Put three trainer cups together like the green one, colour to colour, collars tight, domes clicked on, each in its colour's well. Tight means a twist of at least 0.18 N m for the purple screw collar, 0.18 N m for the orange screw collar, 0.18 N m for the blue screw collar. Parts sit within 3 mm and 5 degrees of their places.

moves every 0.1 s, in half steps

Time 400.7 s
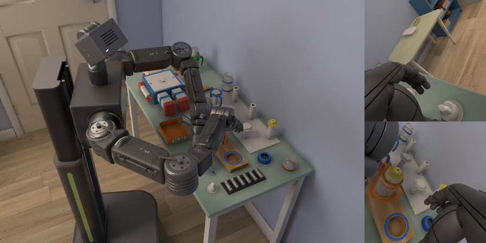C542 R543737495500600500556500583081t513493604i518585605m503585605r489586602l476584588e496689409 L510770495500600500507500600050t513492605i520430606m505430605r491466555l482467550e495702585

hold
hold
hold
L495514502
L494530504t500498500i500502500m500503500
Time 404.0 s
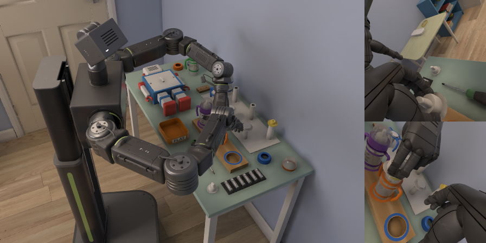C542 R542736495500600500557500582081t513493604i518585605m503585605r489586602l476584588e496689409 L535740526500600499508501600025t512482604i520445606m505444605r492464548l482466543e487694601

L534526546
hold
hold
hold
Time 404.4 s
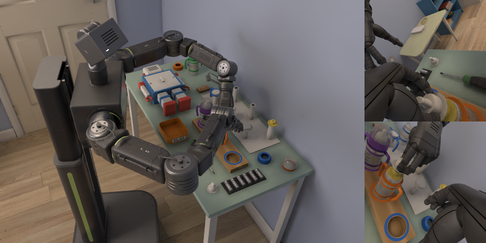C542 R543737495500600500557500583081t513493604i518585605m503585605r489586602l476584588e496689409 L539743532500600499508501600025t512482604i520445606m505444605r492464548l482466543e486696602

hold
hold
L497510501
L499520504
L499524504
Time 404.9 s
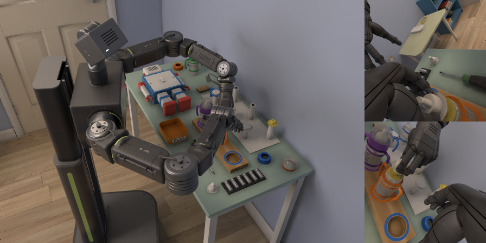C542 R542737495500600500557500583081t513493604i518585605m503585605r489586602l476584588e496689409 L539745532500600500508500600025t512482604i520445606m505444605r492464548l482466543e486697602

L499522504
L497520501
L497518501
L497514501
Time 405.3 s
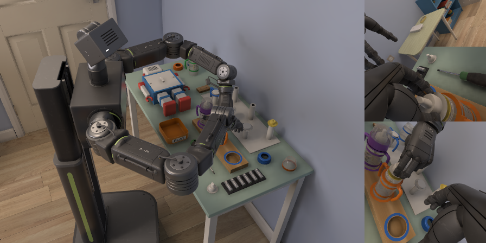C542 R542737495500600500557500583081t513493604i518585605m503585605r489586602l476584588e496689409 L539749533500600500508500600025t512482604i520445606m505444605r492464548l482466543e486699602

L498508499
L498504499
hold
hold
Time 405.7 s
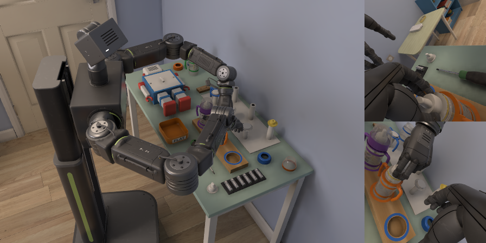C542 R542737495500600500557500583081t513493604i518585605m503585605r489586602l476584588e496689409 L539750533500600500508500600025t512482604i520445606m505444605r492464548l482466543e486700602

hold
L497500501t501493499i499504499m500503499
L497502501t499500500i500501500m500501500
Lt500501500i500499500m500499500
L498498499t500501500i500498500m500498500
Lt500501500i500497500m500497500
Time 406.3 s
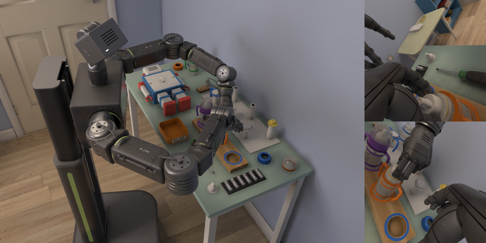C542 R542737495500600500557500583081t513493604i518585605m503585605r489586602l476584588e496689409 L539750533500600500508500600029t512484605i520443606m505442605r492464548l482466543e486700602

L498490499t500502500i500497500m500497500
Re503502503 L497464501500498500500t500507500i500490500m500492500r500500501l500500502e501478498
L497432503500494500500t500505500i500492500r500503503l500501503e496464505
L493402512500482500500t501502500r500502505l501502503e484444518
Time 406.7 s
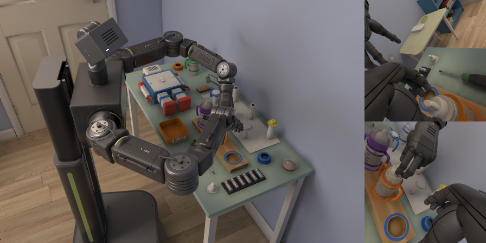C542 R543736495500600500556500583081t513493604i518585605m503585605r489586602l476584588e496689409 L539744533500600500506500600042t512489605i520434606m505435605r492466550l482466545e486697602

L489384528500468500500r500500504l500501504
L481386555500458500500t500504500i499494500m500494500r500500503
L473398580500454500500t500510500i499489500m500489500l500500503
L466422603500454500500t500515500i500485499m500485500r500500502
